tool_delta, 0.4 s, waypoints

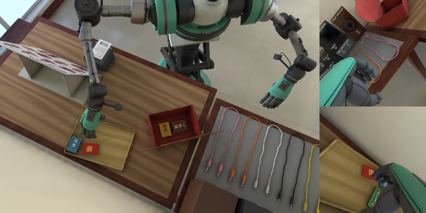R -258 886 212, -4 100 3, -40 2 -92, 78, tips 15 0 124, 21 93 125, 4 93 125, -13 93 122, -27 92 108. L 548 865 352, 0 99 -12, 68 9 73, 35, tips 15 -22 124, 21 -72 125, 4 -72 125, -12 -72 121, -27 -74 109. Base. Camera 975, 3 94 34, 100 -3 0

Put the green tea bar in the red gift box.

R426524520500497520500t500500500i500500500m500500500r500500500l499503499 L500500500500500500499t501500501i501500500m500501500r500500501l500500500 B500500500
